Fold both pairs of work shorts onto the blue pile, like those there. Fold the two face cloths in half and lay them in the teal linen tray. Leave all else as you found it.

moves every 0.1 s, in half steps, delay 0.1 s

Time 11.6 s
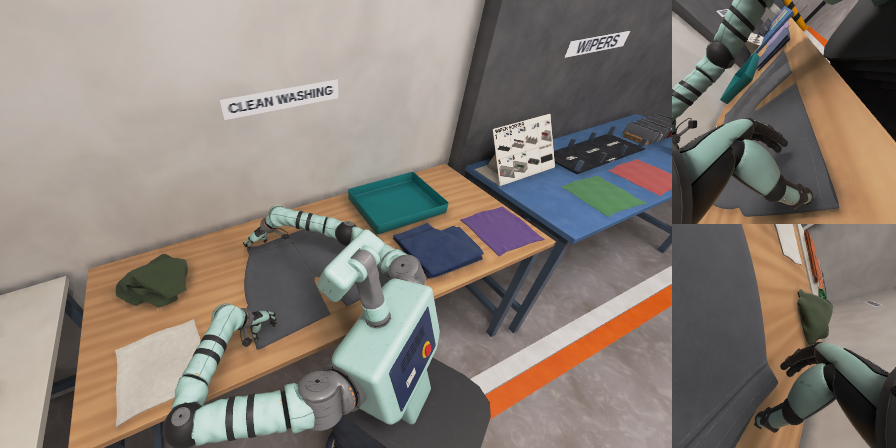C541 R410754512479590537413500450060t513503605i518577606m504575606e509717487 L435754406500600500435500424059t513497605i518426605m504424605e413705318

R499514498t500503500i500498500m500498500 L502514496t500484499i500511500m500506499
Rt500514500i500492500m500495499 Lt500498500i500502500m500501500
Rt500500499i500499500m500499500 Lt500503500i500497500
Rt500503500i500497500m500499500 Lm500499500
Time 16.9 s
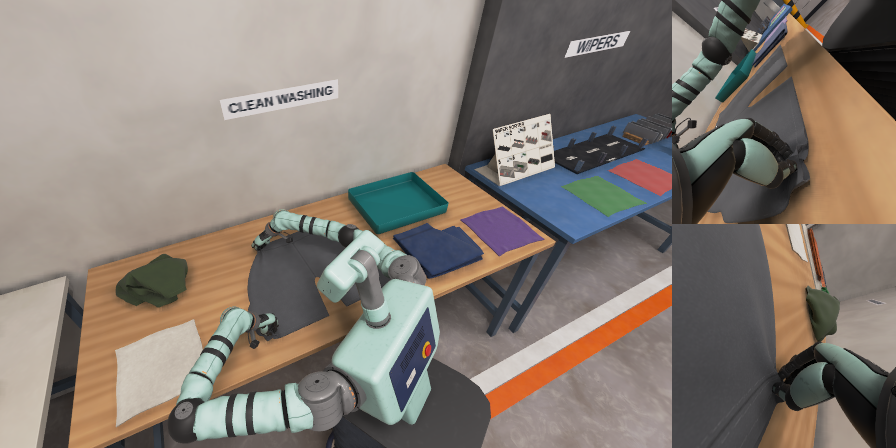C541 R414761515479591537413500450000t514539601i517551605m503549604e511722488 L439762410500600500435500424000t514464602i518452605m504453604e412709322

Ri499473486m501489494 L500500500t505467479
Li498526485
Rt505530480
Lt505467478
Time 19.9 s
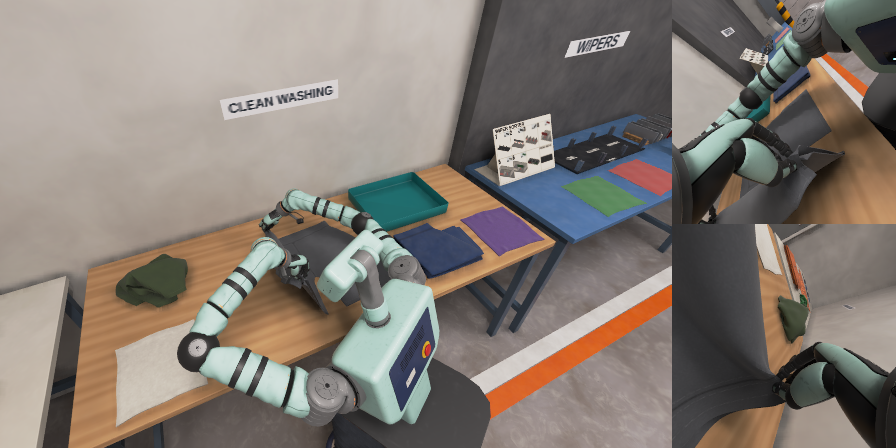C541 R424738521470590532414488450000t514539602i517550605m502548604e524714497 L469708427500600499430500428000t514464602i518452605m501455604e420678349

Rm502489494 L525482511
R503494497
hold
L499496496
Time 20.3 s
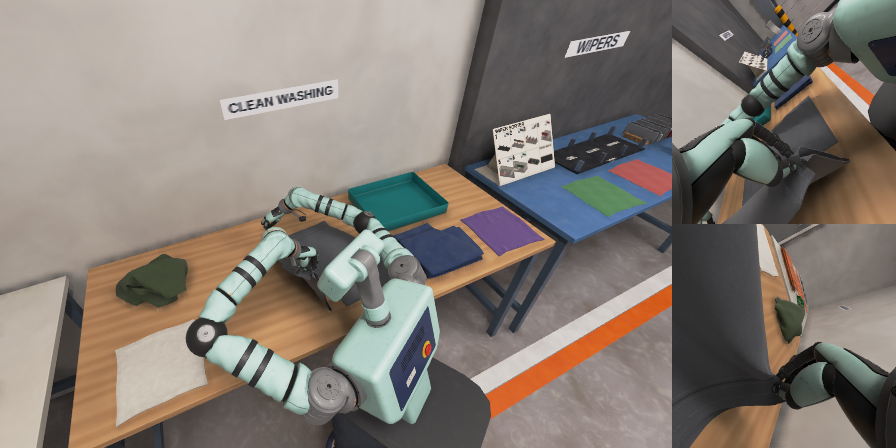C541 R426736522468590531414486450000t514539602i518550605m504548604e526713497 L475705431500600499429500429000t514464602i518452605m501455604e422675354

hold
hold
hold
hold
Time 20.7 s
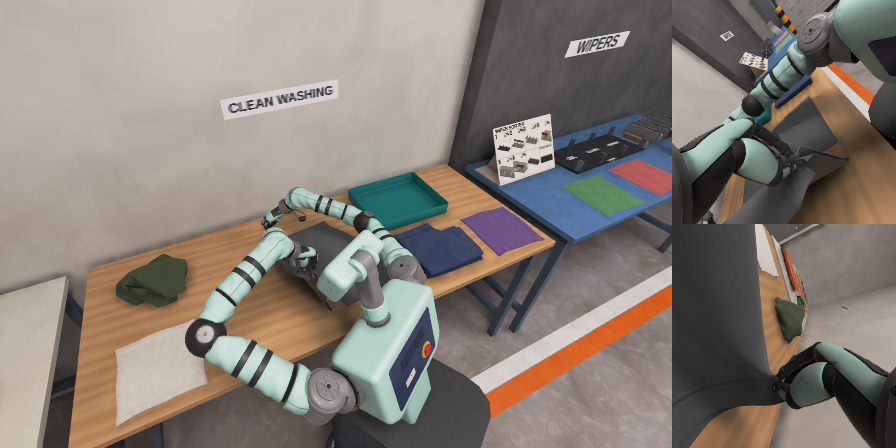C541 R426736522468590531414486450000t514539602i518550605m504548604e526713497 L475705431500600500429500429000t514464602i518452605m501455604e422675354

hold
hold
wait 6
B499497500
B494489499
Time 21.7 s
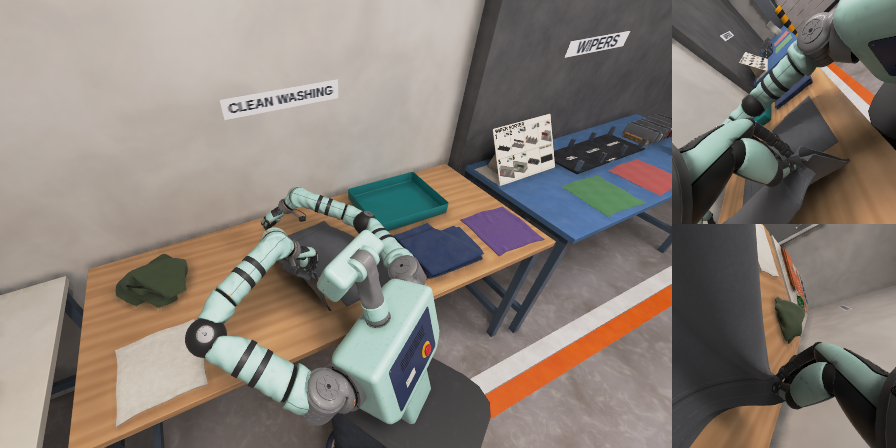C541 R426736522468590531414486450000t514539602i518550605m504548604e527713498 L475705431500600500429500429000t514464602i518452605m501455604e423675354

B487477498
B481465498
B476456498
B473451497
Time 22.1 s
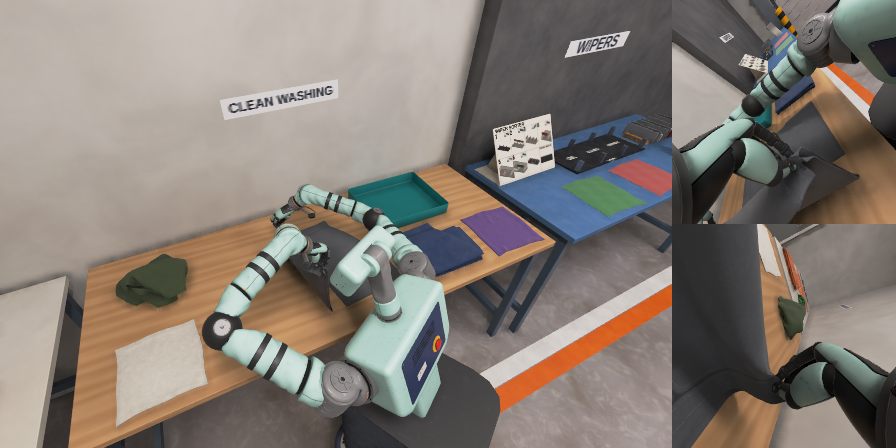C541 R442736530468590531414486451000t514539602i518550605m504548604e543713505 L491704438500600500429500430000t514464602i518452605m501455604e438675362

B473450497
R497498497 B475454497
B478461497
B484471498
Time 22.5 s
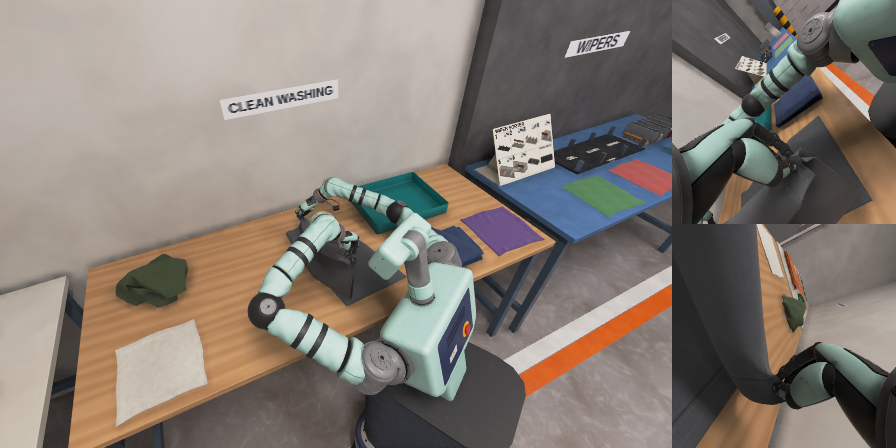C541 R463736540468590531414486452000t514539602i518550605m504548604e560713513 L511705449500600499428500431000t514464602i518452605m501455604e454675371

B491483499
hold
L492498494502500499500
hold
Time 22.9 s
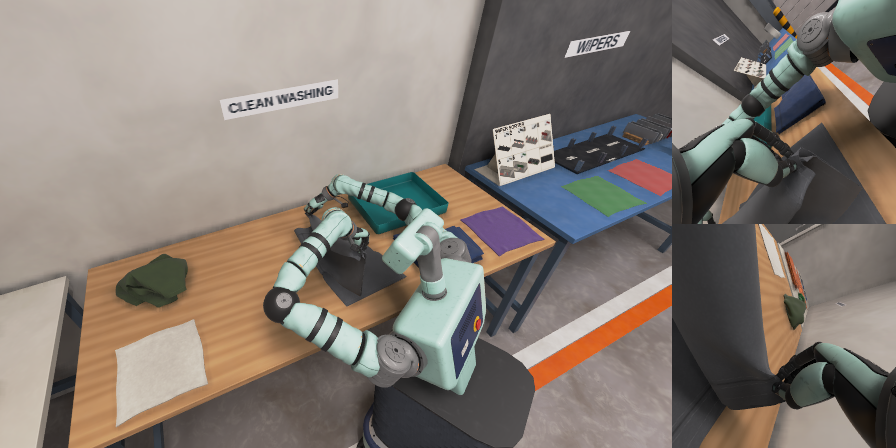C541 R469736543468590531413486452000t514539602i518550605m504548604e568713517 L517705452500600500428500431000t514464602i518452605m501455604e462676375

L506496498
hold
hold
hold
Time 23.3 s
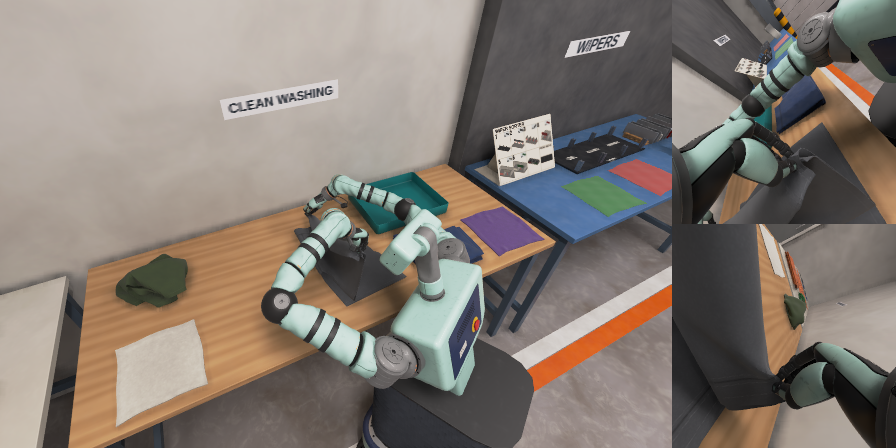C541 R469736543468590531413486452000t514539602i518550605m504548604e569713517 L517705451500600500428500431000t514464602i518452605m501455604e462675375

hold
hold
hold
hold
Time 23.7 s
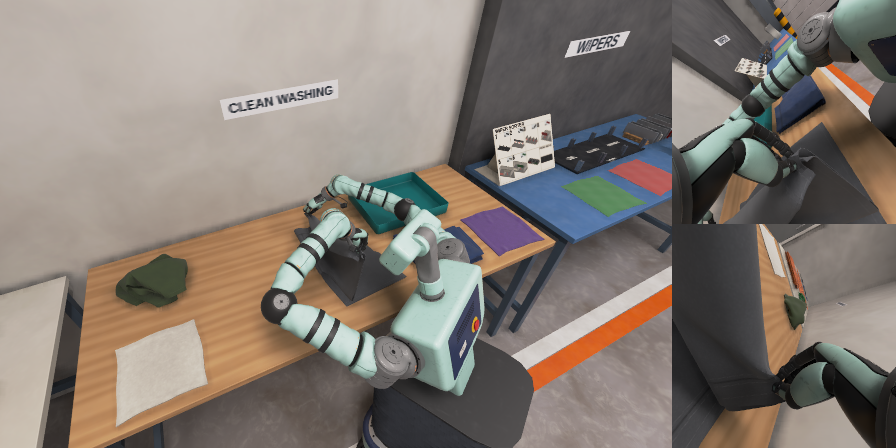C541 R469736543469590531413486452000t514539602i518550605m504548604e569713517 L516705451500600500428500431000t514464602i518452605m501455604e462675375

hold
hold
hold
R504504502500500503500 L520512512498504501500
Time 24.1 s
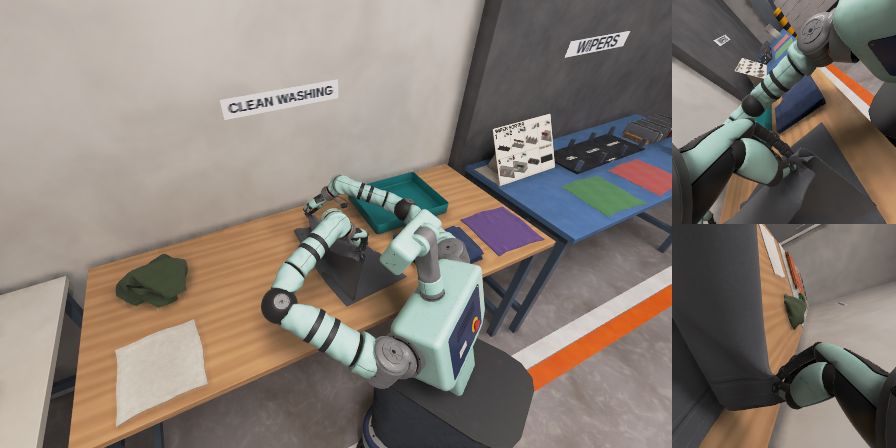C541 R469736543469590531413486452000t514539602i518550605m504548604e569713517 L517705451500600500428500431000t514464602i518452605m501455604e462675375

R506512508498500504500 L540526527497508505500
R509516514497498505500 L547530532495508507500
R507516512497498505500 L547530532495508507500
R506514511497500505500 L547530532497508505500
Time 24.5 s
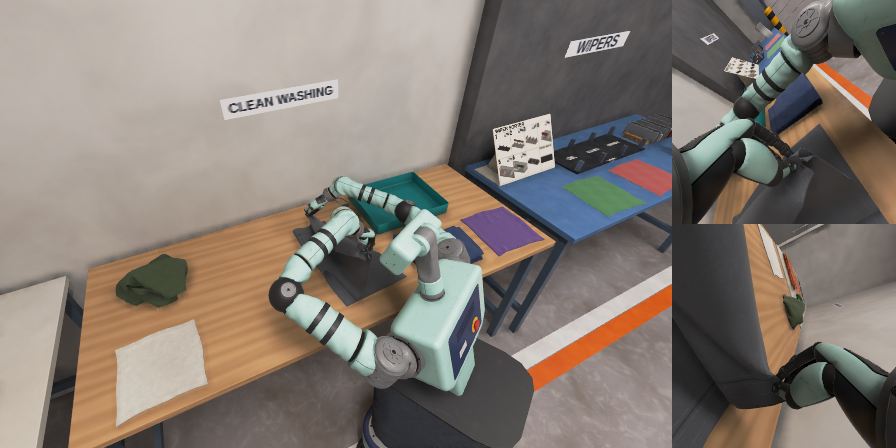C541 R470740546465589529414483451000t514539602i518550605m504548604e570716517 L524711457497600497424495435000t514464602i518452605m501455603e466676384

R505512509498500507500 L544532528497510505500
R507512505499498506500 L539536522497510505500
R507510502498500504500 L534538516498508507500
R507508499498500504500 L531540513496508508500
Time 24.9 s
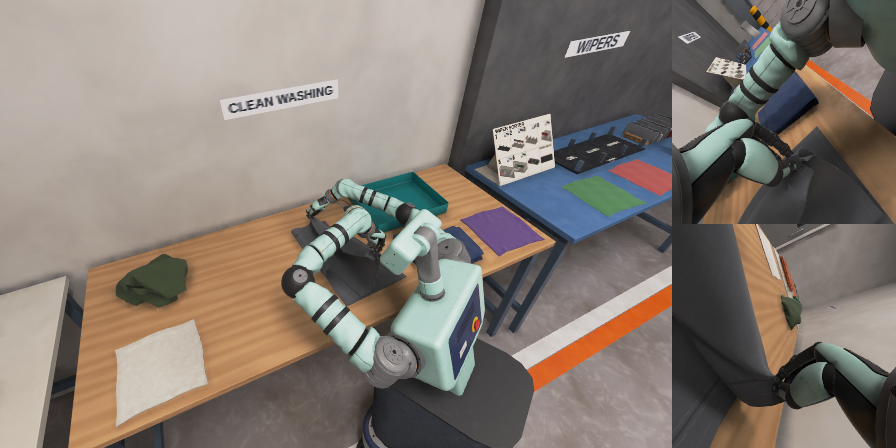C541 R471743548462588527416478451000t514539602i518550605m504548604e571719517 L533719464492599494420489441000t514464602i518452605m501455603e472678396

R507508499498500504500 L531540513495508507500m503510495
R507510499498500504500 L531540513497508505500
R507508499498500504500 L530542514498510507500
R507508499498500504500 L530540514498510507500t504467478i498527485
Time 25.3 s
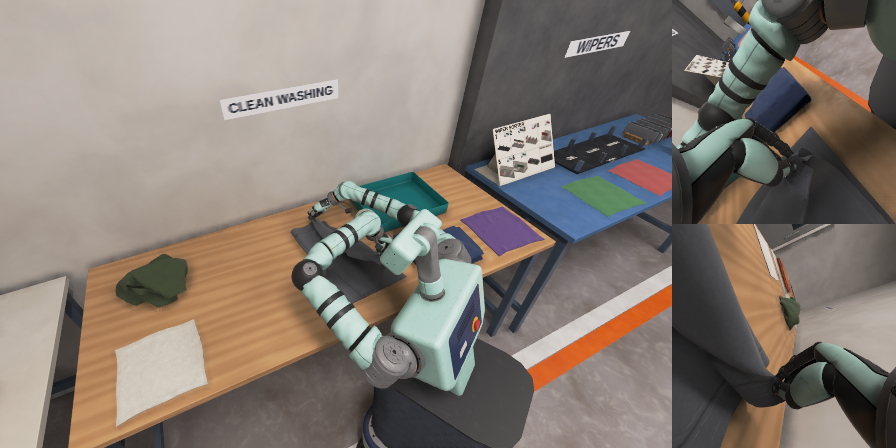C541 R472746548459588525416475452000t514539602i518550605m504548604e573722518 L540729467486599491417483447000t514464602i518452605m501456604e478682404

R507510502498500504500 L530540511497508505500e532514533
R506508501498500504500 L525540508498508507500m503510495e526514525
R506508498498500504500 L518538506498510507500t504466478i498528484e523522525
R504510499498502504500 L514538504496510508500e522526523
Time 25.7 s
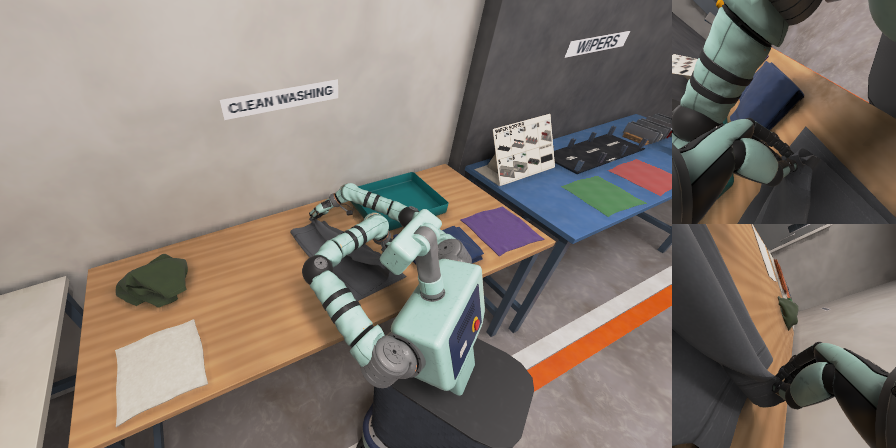C541 R473749549456587524417471452000t514539602i518550605m504548604e574724518 L545738471480597489415477453000t514464602i518452605m502456604e484685411

R504510499498502504500 L513538503496508508500m503511494
R504510499498500504500 L514538504496508508500
R504508499498500504500 L514538504498510510500i498529484
R506510501498500504500 L514538504499510508500t504466477
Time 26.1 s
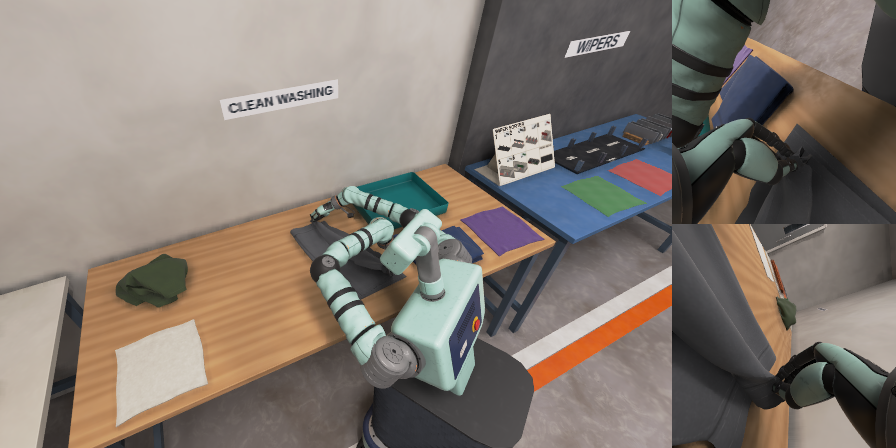C541 R474752550454586523418468453000t514539602i518550605m504548604e576727517 L548748472473595487413470460000t515463603i518451606m501456604e490689416

R506510498498500504500 L514534504498508507500
R503504497 L508520501
Li498529483
hold
